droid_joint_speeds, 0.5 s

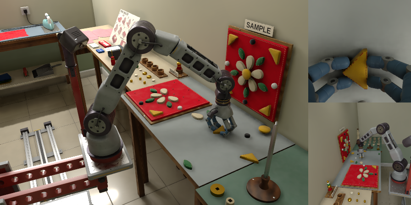R joints 24 25 102 0 53 -135, 814 -218 -1, 0 0 -100, -36 93 0, 24, tips 18 -22 129, 18 18 129, -18 18 130, -18 -20 131. Torso joints 199. Base. Camera 206 -1093 756, 28 82 -50, 93 -35 -5

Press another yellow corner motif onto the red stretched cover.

[0.00, -0.04, -0.03, 0.00, 0.06, 0.00, 0.93, 0.000, 0.004, -0.001, 0.000, -0.008, -0.003, 0.000, -0.007, -0.003, 0.000, 0.007, -0.003, 0.000, 0.000, 0.000, 0.000]
